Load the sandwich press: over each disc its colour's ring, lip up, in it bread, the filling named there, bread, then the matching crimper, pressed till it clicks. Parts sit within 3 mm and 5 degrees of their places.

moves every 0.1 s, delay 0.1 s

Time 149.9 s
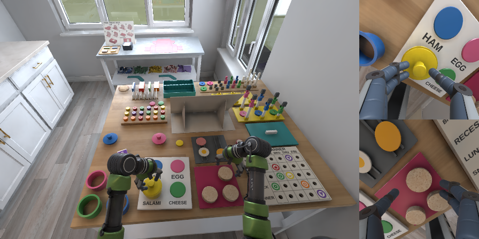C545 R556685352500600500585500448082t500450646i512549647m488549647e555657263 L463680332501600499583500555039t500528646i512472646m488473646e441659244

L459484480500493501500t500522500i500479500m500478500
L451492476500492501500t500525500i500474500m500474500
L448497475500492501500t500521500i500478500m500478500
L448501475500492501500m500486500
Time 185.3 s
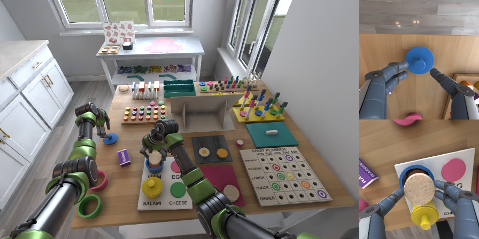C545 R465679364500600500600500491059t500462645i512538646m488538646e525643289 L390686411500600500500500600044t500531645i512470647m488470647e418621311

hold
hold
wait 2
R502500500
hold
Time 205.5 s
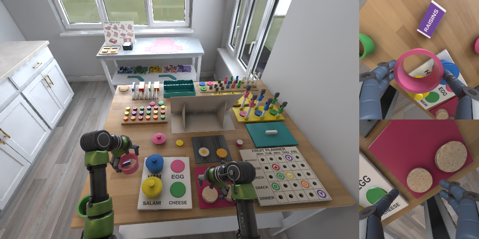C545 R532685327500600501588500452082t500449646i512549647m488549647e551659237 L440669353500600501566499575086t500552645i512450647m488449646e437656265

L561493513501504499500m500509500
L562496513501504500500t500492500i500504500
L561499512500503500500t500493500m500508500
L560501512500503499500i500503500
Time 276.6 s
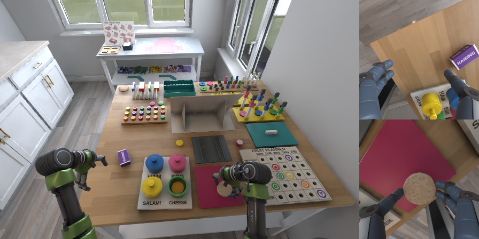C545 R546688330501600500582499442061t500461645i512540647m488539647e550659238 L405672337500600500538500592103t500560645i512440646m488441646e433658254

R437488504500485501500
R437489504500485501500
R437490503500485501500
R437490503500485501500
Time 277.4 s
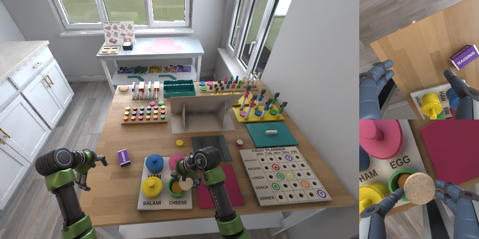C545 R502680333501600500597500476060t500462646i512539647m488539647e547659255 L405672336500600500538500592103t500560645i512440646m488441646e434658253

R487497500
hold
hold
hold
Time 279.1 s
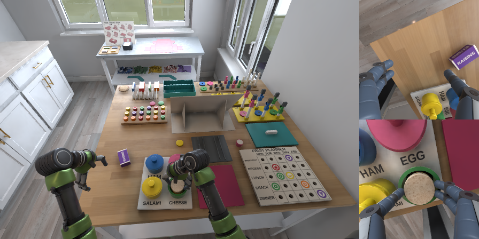C545 R494687334500600500598500482060t500461645i512539646m488539646e546659256 L405672336500600500538500592103t500560645i512440646m488441646e434658253

Rt500488500i500512500m500512500
Rt500486500i500513500m500513500
hold
Ri500505500
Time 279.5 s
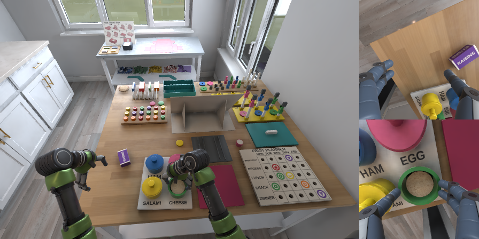C545 R494687334500600500598500482081t500451645i512549646m488549647e546659256 L405672336500600500538500592103t500560645i512440646m488441646e434658253

hold
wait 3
R501493499t500501500i500499500m500499500
R504487499500501500500
R517481498500505500500
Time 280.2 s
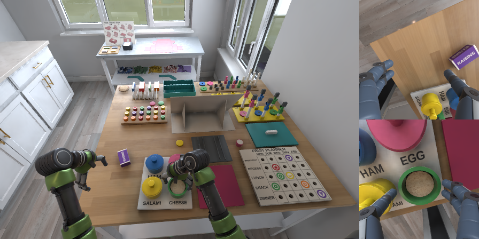C545 R494686333500600500598500482091t500446645i512554646m488554646e546658256 L405672336500600500538500592103t500560645i512440646m488441646e434658253

R532479497500510500500
R546481496500514500500
R555485495500516500500
R561489495500518500500
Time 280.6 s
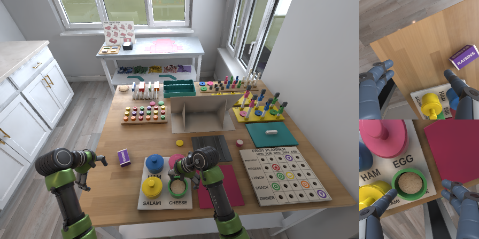C545 R504679333499600500596501472090t500446645i512553646m488553646e548659253 L405672336500600500538500592103t500560645i512440646m488441646e434658253

R563491495500518499500
R563493495500519499500
R563494495500519499500
R563494495500519499500
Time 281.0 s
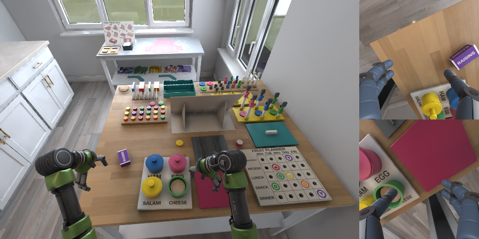C545 R526676331499600500587501451090t500446645i512553646m488553646e551659246 L405672336500600500538500592103t500560645i512440646m488441646e433658254

R564493495500519499500
R564493495500519499500
R564493495500519499500
R564494495500519499500
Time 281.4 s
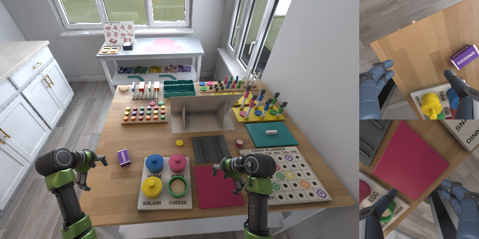C545 R549673330499600500573501431090t500446645i512553646m488553646e551659243 L405672336500600500538500592103t500560645i512440646m488441646e433658254

R564494496500519499500
R564494496500519499500
R564493496499518499500
R560494496499517499500
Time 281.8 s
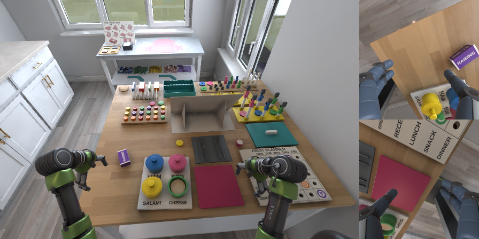C545 R572671328499600501554501416090t500446645i512553646m488553646e551659245 L405672337500600500538500592103t500560645i512440646m488441646e433658254

R554494496500516499500
R541496497500512499500
R527497498500508499500
R514498499500504499500
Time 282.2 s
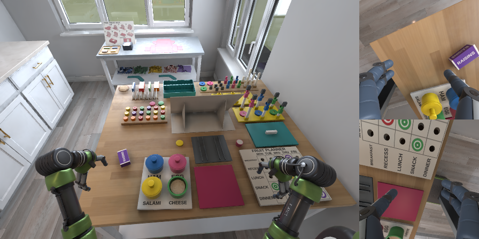C545 R592669327499600500536500407090t500446645i512553646m488553646e555659251 L405672336500600500538500592103t500560645i512440646m488441646e433658253

hold
hold
hold
hold
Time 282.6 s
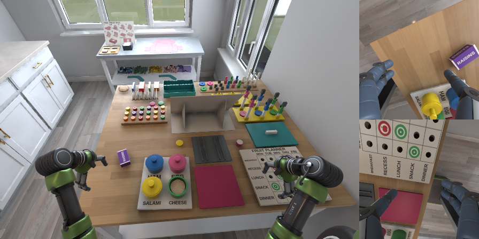C545 R595669327500600500533500406090t500446645i512553646m488553646e557659252 L405672336500600500538500592103t500560645i512440646m488441646e433658253

hold
R499500498
hold
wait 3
B500504500
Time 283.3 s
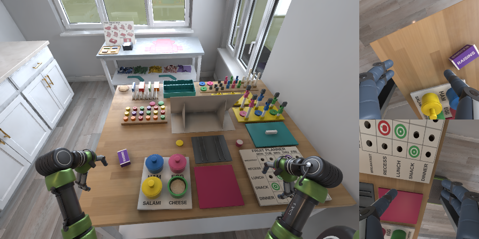C545 R595669327500600500533500406090t500446645i512553646m488553646e556659251 L405672336500600500538500592103t500560645i512440646m488441646e433658254

B501512500
B502522500
B503530501
B504538501
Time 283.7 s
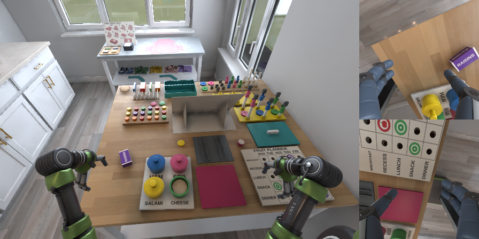C545 R594670327499600500533500406090t500446645i512553646m488553646e554659252 L404672336499600500538500592103t500560645i512440646m488441646e431658254

B504545501
B505552500
B505556500
B506560501
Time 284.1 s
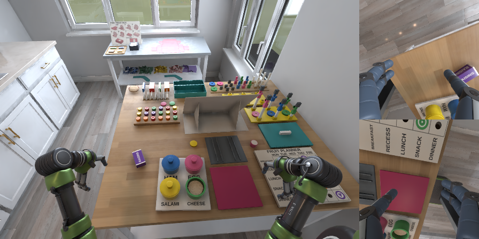C545 R595669327500600500533500406090t500446645i512553646m488553646e556659251 L404672336500600500538500592103t500560645i512440646m488441646e433658253

B506564501
B506567501
B506567501
B506567501
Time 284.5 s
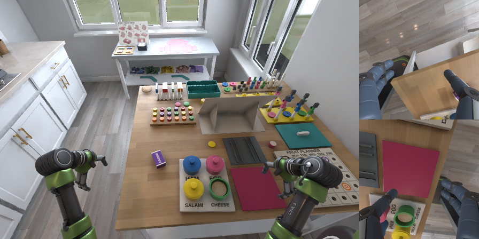C545 R595669327500600500533500406090t500446645i512553646m488553646e556659251 L405672336500600500538500592103t500560645i512440646m488441646e433658253

R500499499 B506565501
B506563501
B505559501
B505554501
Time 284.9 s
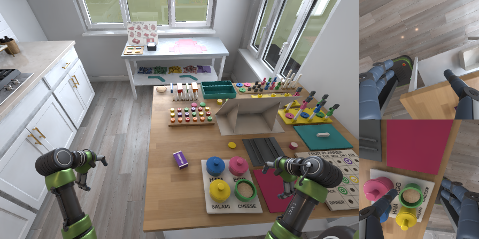C545 R595669327500600500533500406090t500446645i512553646m488553646e557659252 L405672336500600500538500592103t500560645i512440646m488441646e434658254

B505549501
B504542500
B503535500
B502527500
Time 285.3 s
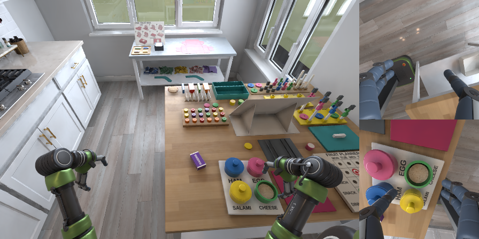C545 R595669327500600500533500406090t500446645i512553646m488553646e558659251 L405672336500600500538500592103t500560645i512440646m488441646e434658253

B502519500
B501509500
B500503498
B500503492
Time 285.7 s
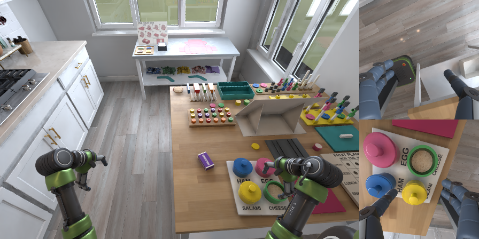C545 R596669327500600500533500406090t500446645i512553646m488553646e558659252 L406672336500600500538500592103t500560645i512440646m488441646e435658254

B500508483
B500513473
B500517465
B501521457
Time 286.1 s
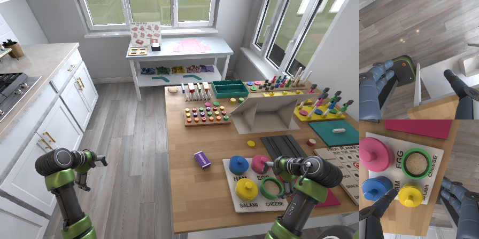C545 R594669327500600500533500406090t500446645i512553646m488553646e555659251 L404672336499600500538500592103t500560645i512440646m488441646e432658253

B501524449
B502527441
B502529436
B502532431
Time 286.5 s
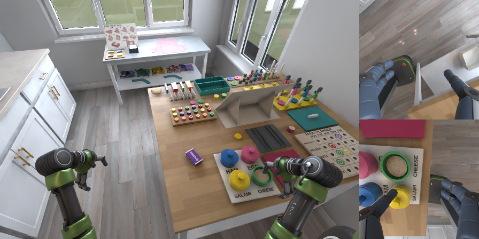C545 R595669327500600500533500406090t500446645i512553646m488553646e556659252 L405672337500600500538500592103t500560645i512440646m488441646e433658254

B502534426
B503535423
B503536421
B503537419
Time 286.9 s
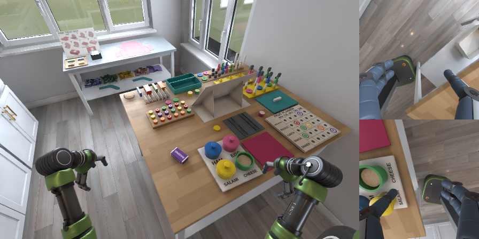C545 R595669327500600500533500406090t500446645i512553646m488553646e556659252 L405672337500600500538500592103t500560645i512440646m488441646e433658254

B503537419
B503536421
B502535423
B502534425
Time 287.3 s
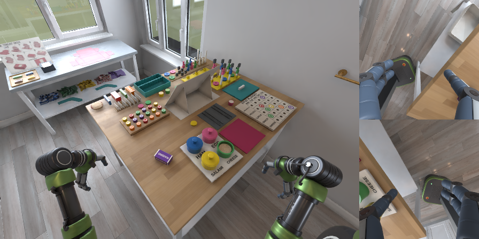C545 R595669327500600500533500406090t500446645i512553646m488553646e557659252 L405672337500600500538500592103t500560645i512440646m488441646e433658254

B502533429
B502530435
B501527441
B501524448
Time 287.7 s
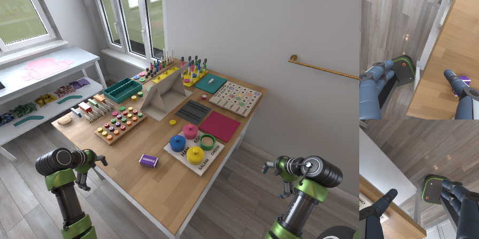C545 R595669327500600500533500406090t500446645i512553646m488553646e557659252 L405672337500600500538500592103t500560645i512440646m488441646e433658254

B501521455
B501517463
B500513471
B500509481
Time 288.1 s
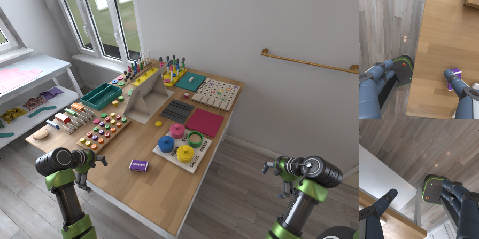C545 R595669327500600500533500406090t500446645i512553646m488553646e557659252 L405672337500600500538500592103t500560645i512440646m488441646e434658254

B500504490
hold
B500500499
B500502497
